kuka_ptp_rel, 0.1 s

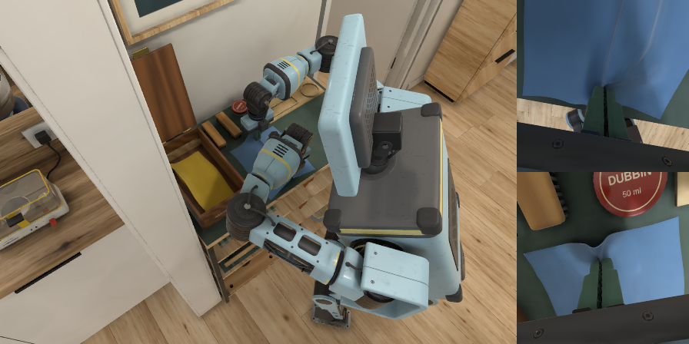R joints 121 52 -92 111 -90 88 -83, 487 -246 882, 1 1 -100, -61 -79 -1, 2. L joints 124 -7 -94 102 88 -83 71, 341 -131 882, 7 -6 -100, -62 -79 0, 2. Torso joints 366. Base. Camera 270 528 1918, 14 -51 -85, -96 -27 0

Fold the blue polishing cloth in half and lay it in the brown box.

R: PTP_REL {A1 1.57, A2 -0.10, A3 1.12, A4 -0.22, A5 1.71, A6 1.85, A7 -0.04}
R: GRIP(0.2)
L: PTP_REL {A1 1.71, A2 0.10, A3 1.65, A4 -0.24, A5 1.96, A6 -1.08, A7 -0.35}
L: GRIP(0.0)
